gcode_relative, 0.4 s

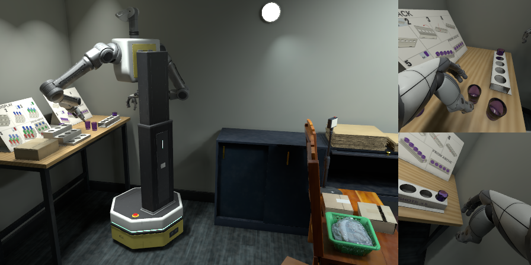R 446 -292 110, 21 0 -98, 98 -1 21, 53, tips 13 16 134, 26 85 135, 7 85 135, -11 44 71. L 492 156 90, -21 -50 -84, -91 42 -3, 64, tips 12 -11 134, 26 -91 136, 6 -90 135, -11 -43 71. Base. Camera -1585 1520 665, 56 -78 -28, -81 -59 1

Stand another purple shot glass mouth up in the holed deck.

T1 G91 G1 X0.0 Y-0.4 Z-0.1 A0.0 B0.0 C0.0 S53.2
T2 G91 G1 X-7.2 Y-21.4 Z-28.7 A0.0 B0.0 C0.0 S48.8
T2 M100 (thumb) 0.0 -8.6 -1.0
T2 M100 (index) -0.5 5.0 -0.5
T2 M100 (middle) 0.0 6.6 -0.9
